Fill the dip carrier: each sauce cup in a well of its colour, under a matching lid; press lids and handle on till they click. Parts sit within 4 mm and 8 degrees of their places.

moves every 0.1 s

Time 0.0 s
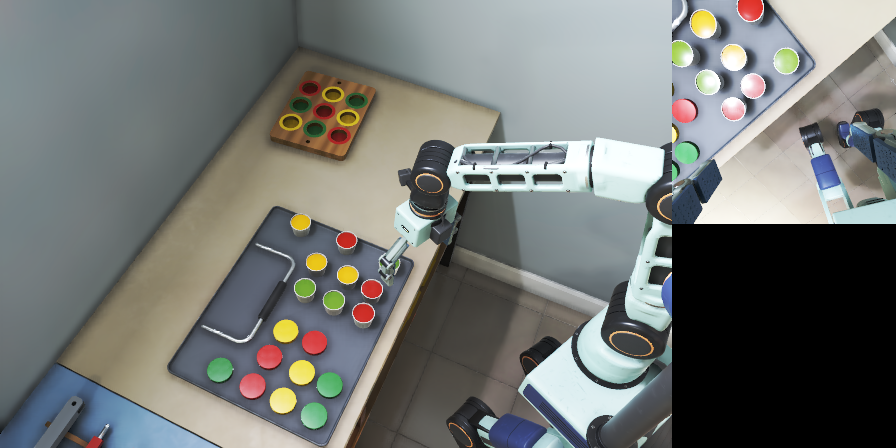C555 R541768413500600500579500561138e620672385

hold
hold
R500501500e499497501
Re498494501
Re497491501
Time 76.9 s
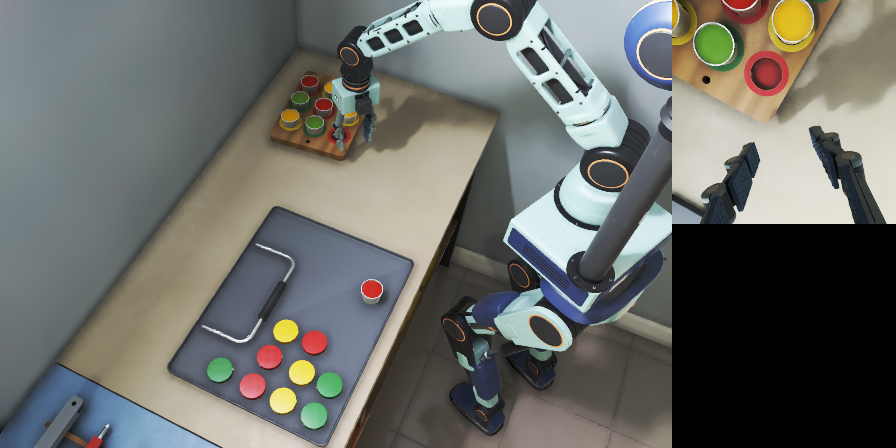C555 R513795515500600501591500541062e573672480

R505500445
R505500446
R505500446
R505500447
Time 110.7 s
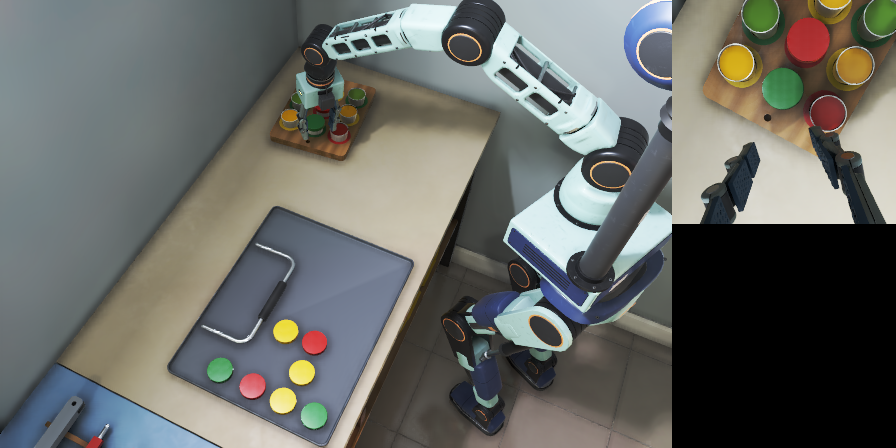C555 R491794526496599511592500538062e562685480

R498500446502502500500
R498500447502502501500
R498500447502502501500
R498500448501502500500
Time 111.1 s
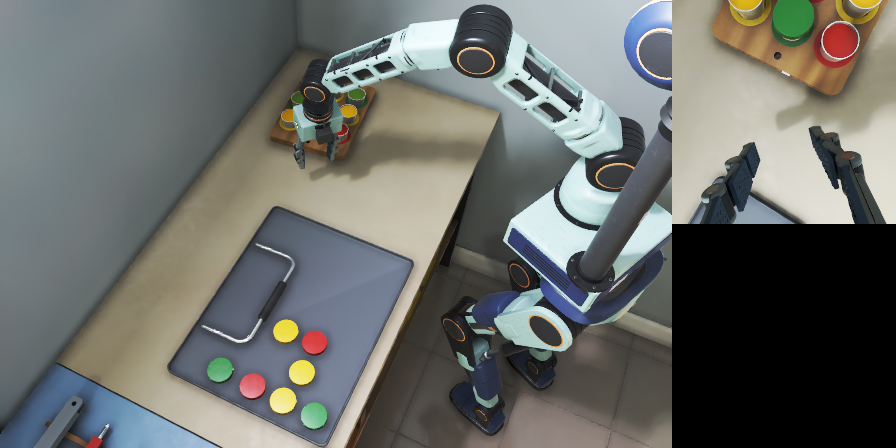C555 R490794499495599515594500535062e562678464

R498500448501502500500
R498500447502502500500
R498500446502502501500
R498500446502502501500
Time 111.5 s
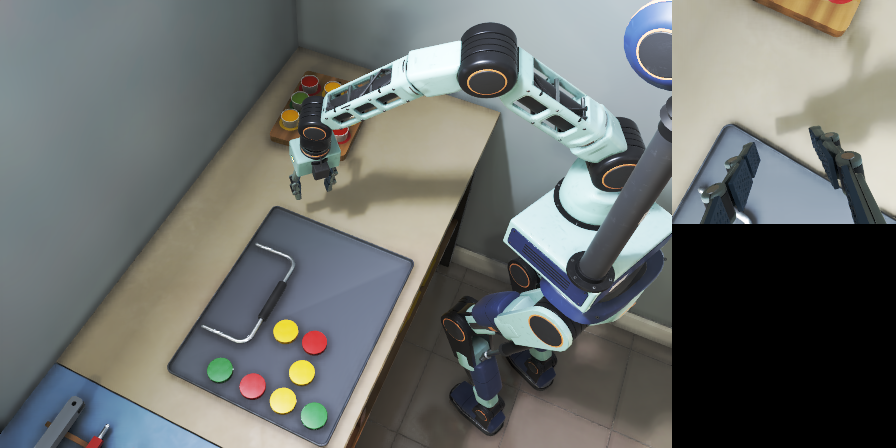C555 R489794476494598518595500532062e562675450

R499500447502502500500
R498500447502502500500
R498501447502502501500
R498501447502502501500
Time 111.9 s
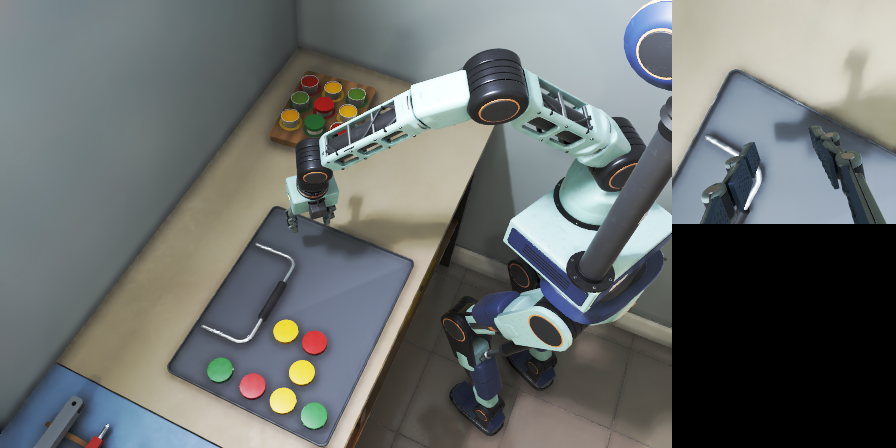C555 R488794453494598521596500529062e563676435

R498500447502502501500
R498500446502503501500
R499500447502502501500
R499500448502502500500
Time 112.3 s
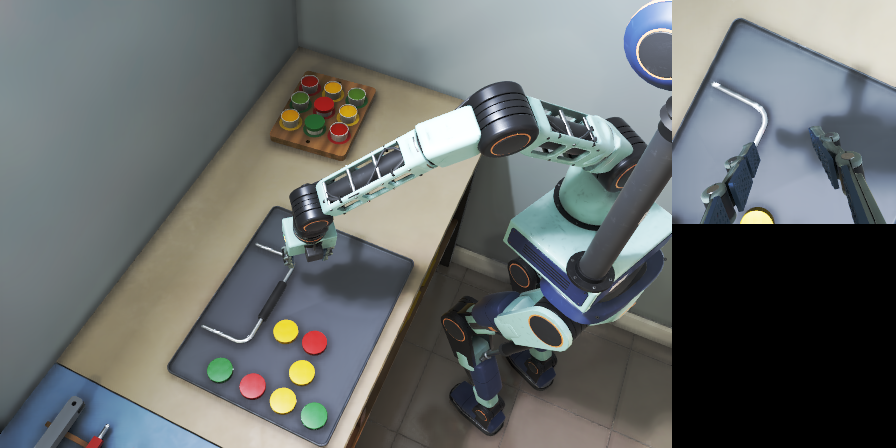C555 R487794429494597525597500525062e564679421

R499500447502502500500
R498501447502502501500
R498502447501502501500
R498504447501502501500
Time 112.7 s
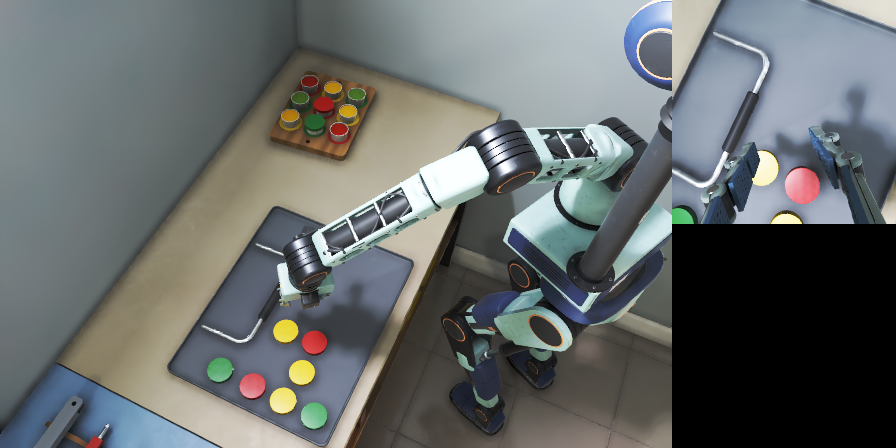C555 R485794406494596528598500522062e565687409

R499507449
R499510449501500500500
R499513449
R499515454500500501500
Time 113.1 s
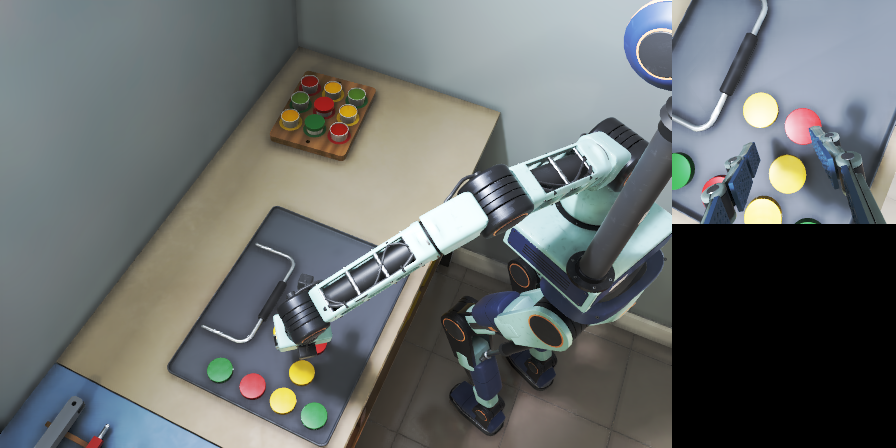C555 R484799384494595530598499521062e563702399

R499512466
R499507477
R499504489499500500500
hold
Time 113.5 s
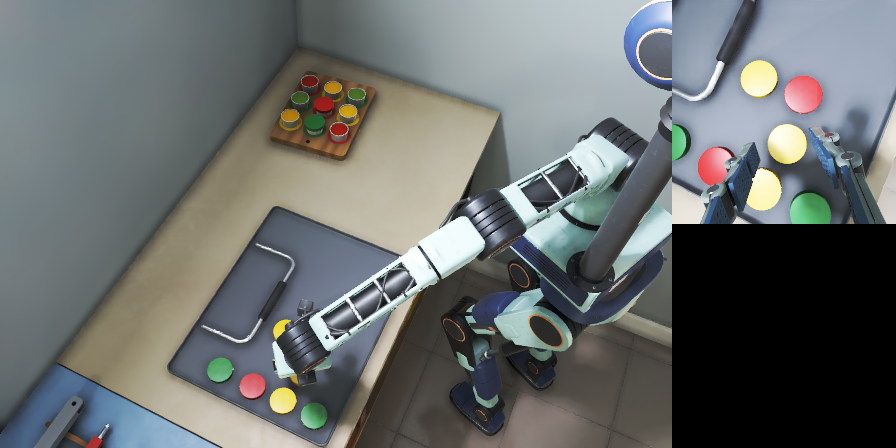C555 R484802375494595530598500521062e562712396

hold
R500500500
hold
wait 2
R499499499
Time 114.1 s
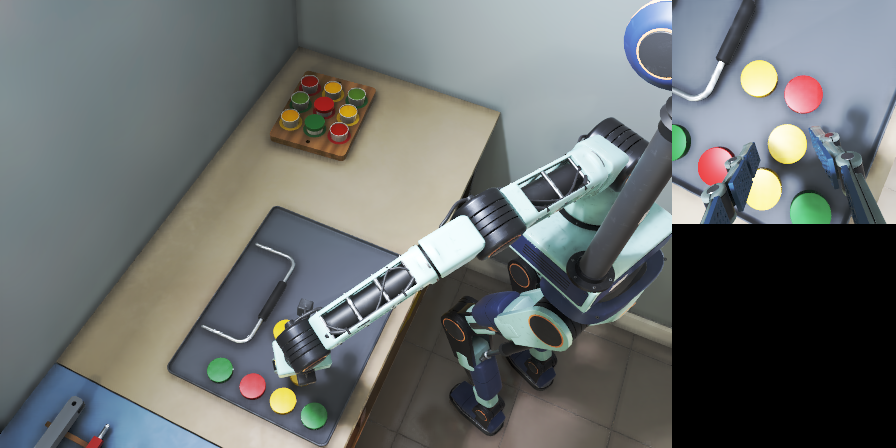C555 R484802375494595529598500521062e562712396

hold
hold
hold
R501507500
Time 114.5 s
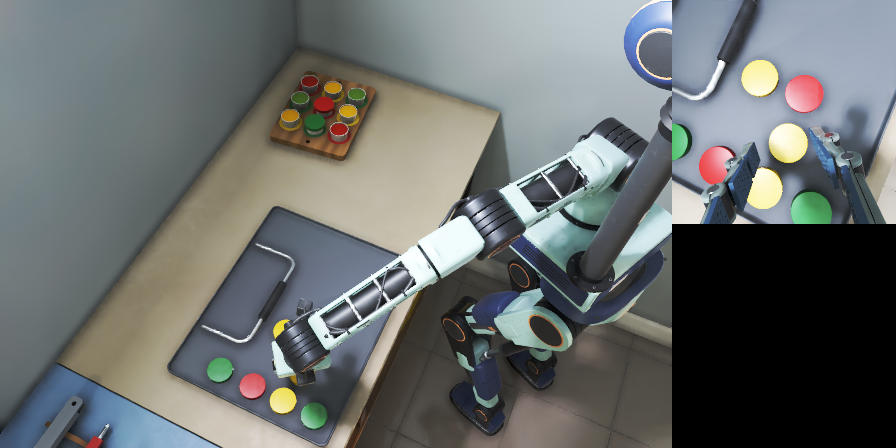C555 R484802375493595529598500521062e562713396

R501513500
R501518500
R500519500
R500516500
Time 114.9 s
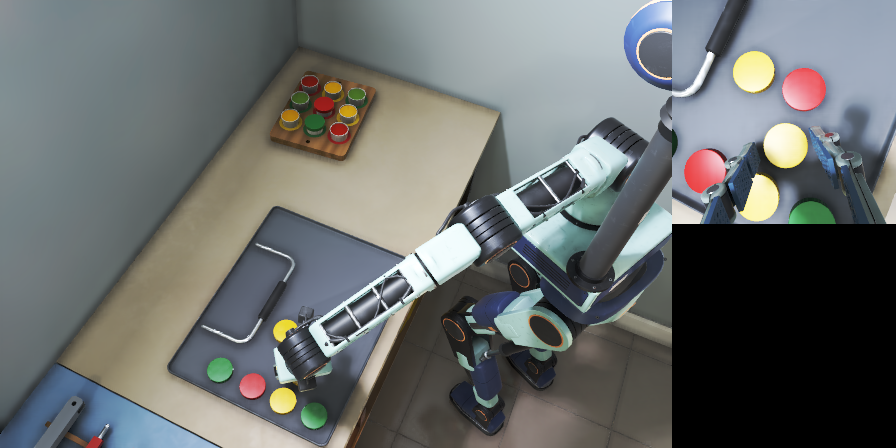C555 R484809375494595529598500521062e562716396

R500512500
hold
hold
R500500500500500500488
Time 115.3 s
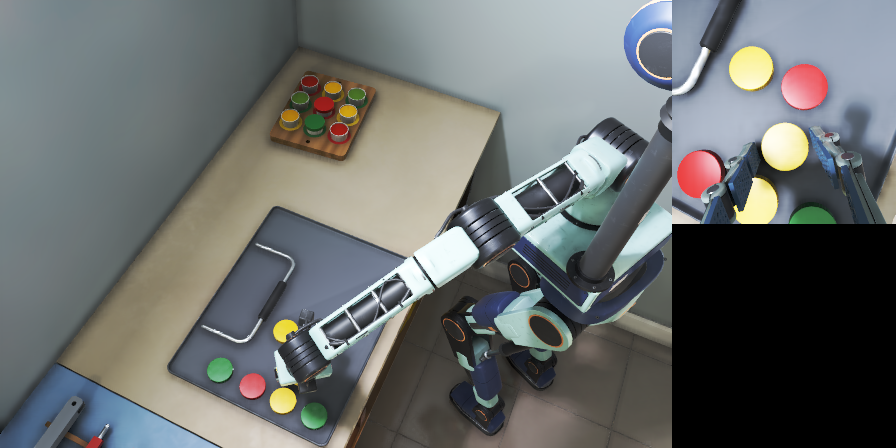C555 R484812375494595529598500521062e561718395

hold
hold
hold
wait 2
R500489500
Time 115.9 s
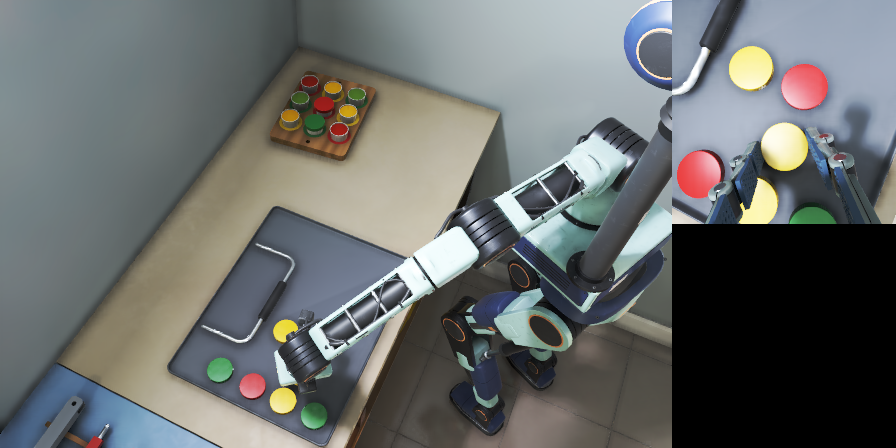C555 R484812375494595529598500521052e561718395

R500477502
R498466511
R498464524
R496472538
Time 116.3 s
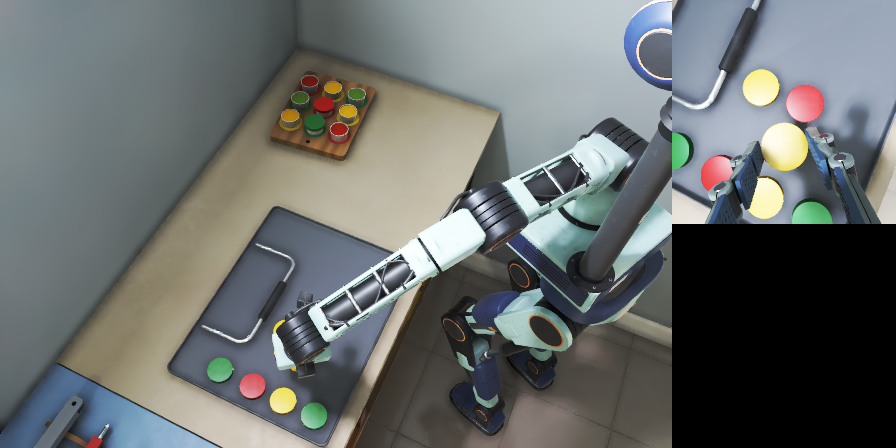C555 R484799380493595529598500521052e563706398

R496483548500499500500
R495494552
R495498554501499499500
R495500553501498499500
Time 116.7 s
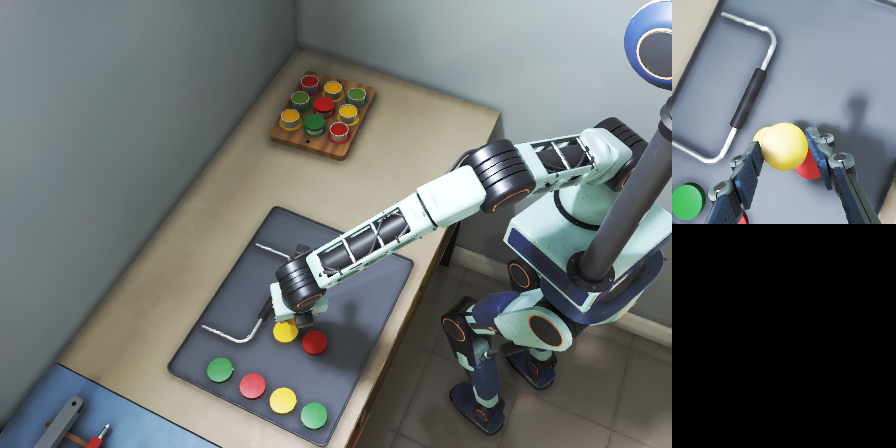C555 R482795402493595529597500522052e563693406

R495500553500497500500
R496500552
R496500553501498500500
R495500552501497500500
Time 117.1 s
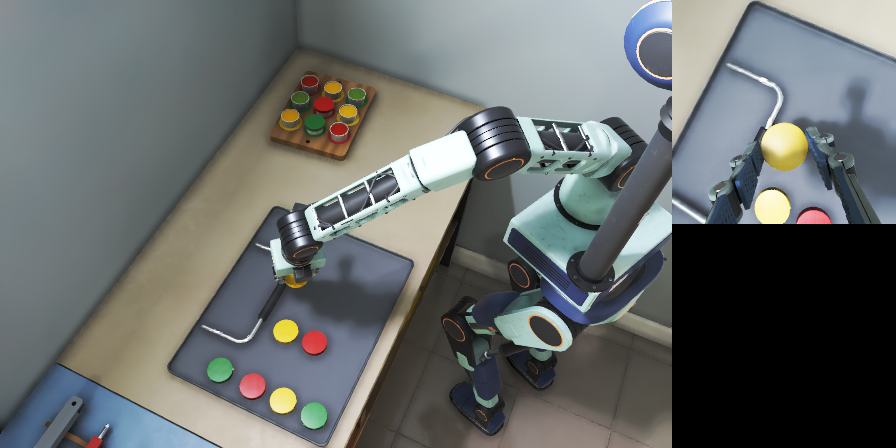C555 R481795426492595529597500526052e562686417

R495500553
R495500553500498500500
R496500553500498500500
R496500552500498500500
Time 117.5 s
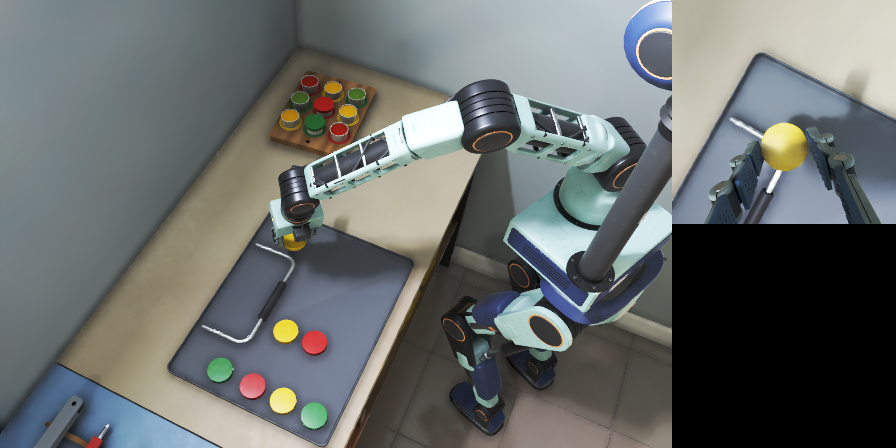C555 R479795449491595528596500529052e560683428

R495500553500497500500
R496501553
R496501552500498500500
R496500552501497500500
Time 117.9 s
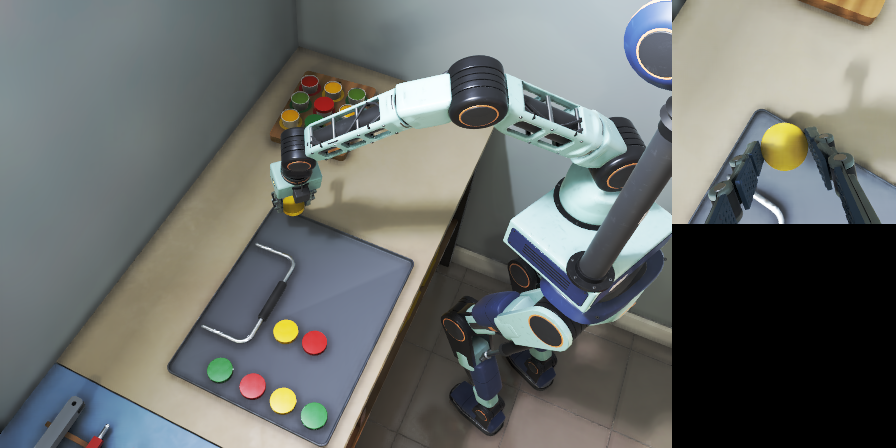C555 R478795472490596528594500533052e558682441

R495500553
R495500554500498500500
R495501553500497500500
R496501554
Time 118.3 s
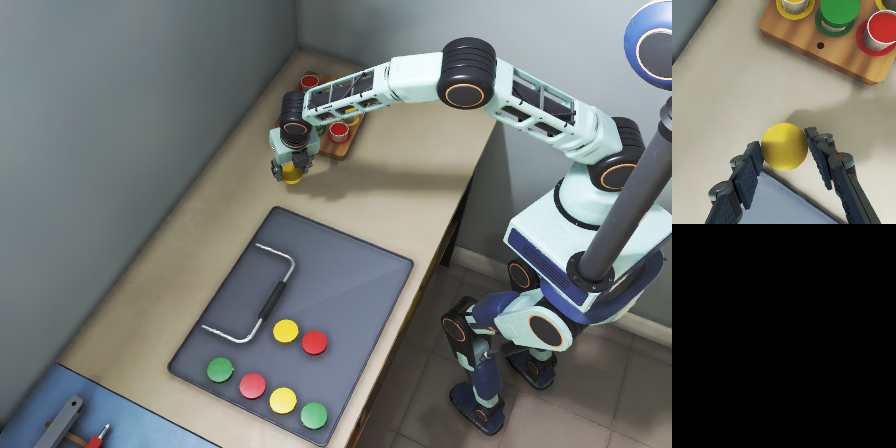C555 R476795496489595528593500537052e556685454

R496501551500498501500
R496500552500498501500
R496500554500498500500
R495500553500498500500
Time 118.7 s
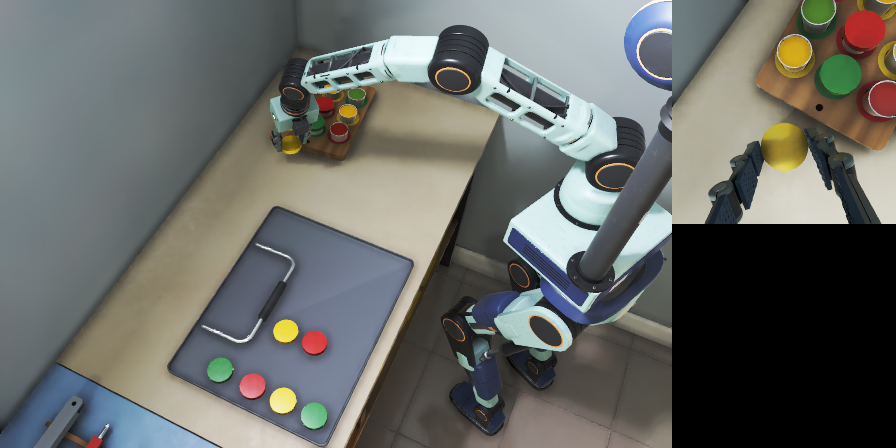C555 R475795517488595527592500539052e555691469

R496501551
R496501552
R496501549
R497500536
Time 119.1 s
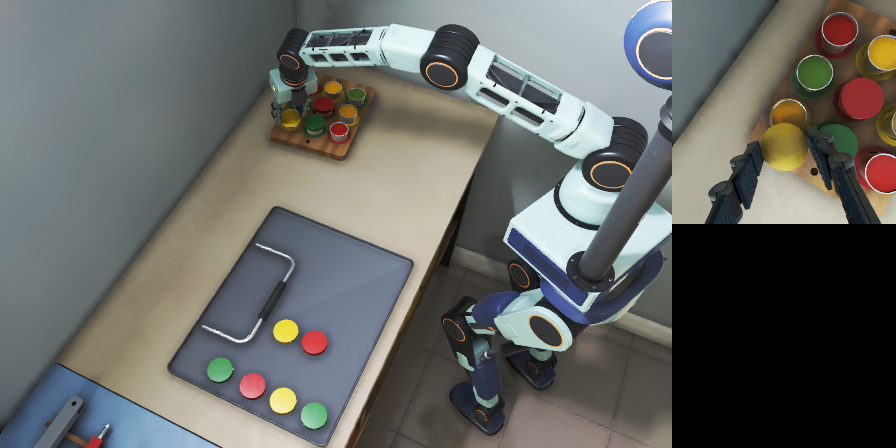C555 R473796542488596527592500540052e554703483

R498500523
R498500511501499501500
hold
hold
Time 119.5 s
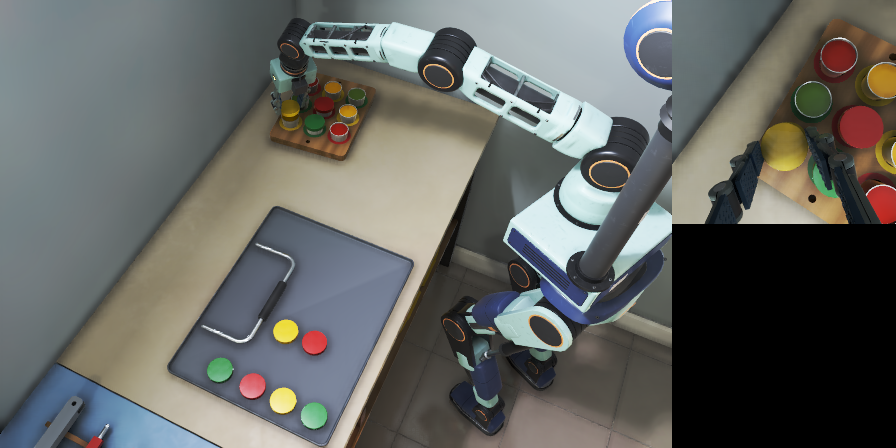C555 R472796548487595527591500541052e554707487

hold
R500507499
R501514499
R501517499
